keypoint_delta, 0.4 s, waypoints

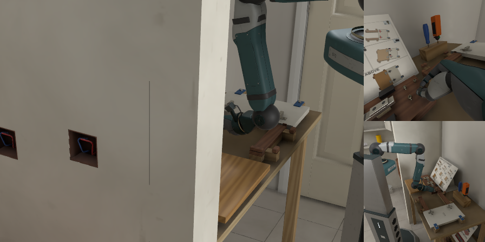R 63 780 1605, -78 61 -11, -12 2 99, 1, tips 15 35 124, 16 58 125, 6 44 71. Base. Camera 825, 1 41 91, 100 -2 0

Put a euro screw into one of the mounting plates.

R500491500500500505501500497t500501500i500498500m500500500 B501500500
